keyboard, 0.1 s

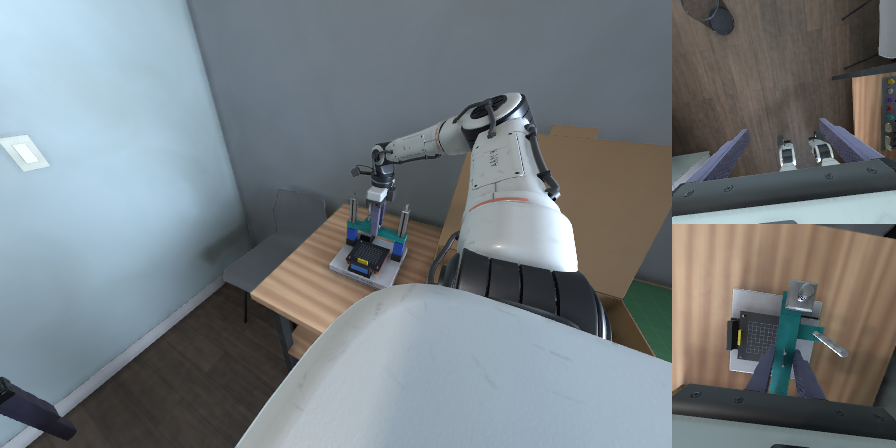R 140 453 634, 0 100 0, 48 0 88, 32. L -402 398 32, 0 100 0, 50 0 87, 128. Base. Head -60 34. Camera 591, 0 57 82, 100 0 0

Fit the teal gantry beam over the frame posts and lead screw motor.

R> f2 x11
